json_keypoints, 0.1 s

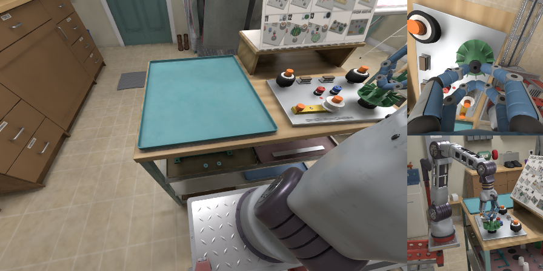R 571 -385 96, 0 1 -100, -98 -22 0, 17, tips 18 -16 145, 18 17 146, -18 5 145, -18 -4 145. Base. Camera 318 179 317, 57 -9 -81, -16 -99 0
{"arm": {"points": [570.9, -385.7, 216.0, 588.8, -380.6, 96.0, 552.4, -388.9, 96.0], "thumb": [18.1, -16.1, 145.5], "index": [18.4, 17.2, 145.6], "middle": [-18.4, 5.5, 145.2], "ring": [-18.4, -3.7, 145.2]}, "base": [0.0, 0.0, 0.000]}

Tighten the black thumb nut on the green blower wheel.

{"arm": {"points": [574.7, -386.6, 216.5, 585.4, -386.0, 96.5, 563.7, -386.4, 96.5], "thumb": [18.4, 12.1, 130.1], "index": [18.4, -22.2, 121.2], "middle": [-18.4, -31.9, 117.3], "ring": [-18.4, 33.6, 116.3]}}
